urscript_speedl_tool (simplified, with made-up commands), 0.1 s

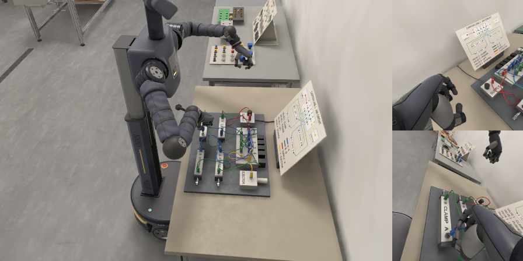R -11 1157 1336, -1 100 7, 58 -6 82, 0, tips 18 37 106, 19 56 108, 7 46 63, -10 42 56, -22 42 51. L 226 1008 1666, -12 94 -32, -94 0 34, 11, tips 18 -28 106, 18 -66 108, 7 -43 74, -10 -40 66, -22 -39 59. Base. Camera 1250, -3 66 75, 100 4 0

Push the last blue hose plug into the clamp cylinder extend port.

right: speedl(in_tool([-0.001, 0.001, 0.025, 0.02, -0.01, -0.02]), a=5)
right: rq_move(255)
right: set_thumb([0.000, 0.000, 0.000])
right: set_index([0.000, 0.000, 0.000])
right: set_middle([0.000, 0.000, 0.000])
right: set_ring([0.000, 0.000, 0.000])
right: set_little([0.000, 0.000, 0.000])
left: speedl(in_tool([0.000, 0.000, 0.000, 0.00, 0.00, 0.00]), a=5)
left: rq_move(226)
left: set_thumb([0.000, 0.000, 0.000])
left: set_index([0.000, 0.000, 0.000])
left: set_middle([0.000, 0.000, 0.000])
left: set_ring([0.000, 0.000, 0.000])
left: set_little([0.000, 0.000, 0.000])
set_base([0.000, 0.000, 0.00])
